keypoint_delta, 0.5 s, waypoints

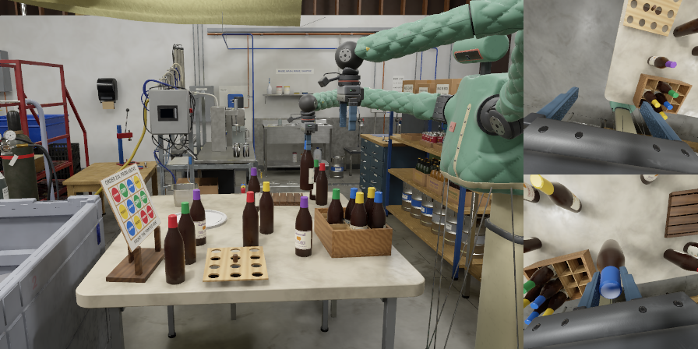R 219 289 2049, 0 100 0, -8 0 100, 33. L 267 121 1348, 0 100 0, -4 0 100, 110. Base. Camera 667, 0 20 98, 100 1 0

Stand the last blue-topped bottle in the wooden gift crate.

R560497306497499532503500466 L501501498500499500500500500 B500500500
